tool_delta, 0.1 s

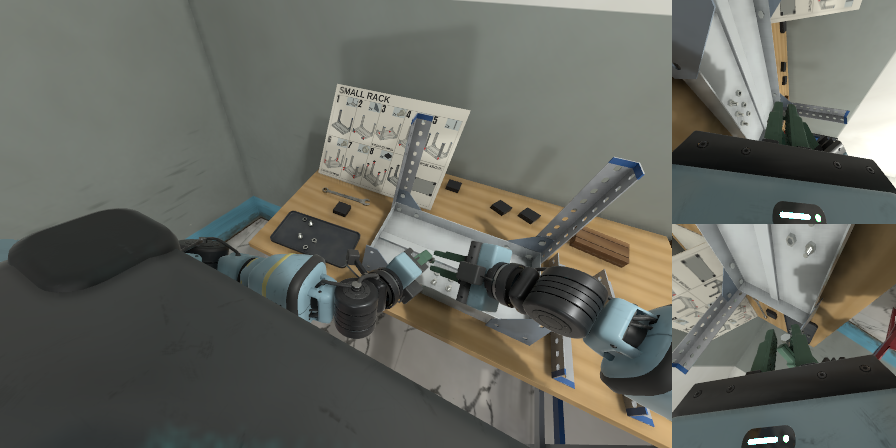R 217 444 283, -43 60 68, -25 64 -73, 22. L 184 441 290, 73 27 62, 33 -94 2, 6. Base. Head 28 49. Camera 575, 0 75 66, 100 0 0

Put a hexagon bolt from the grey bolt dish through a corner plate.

R500501502500500500500 L500500500500500500494 B500500500
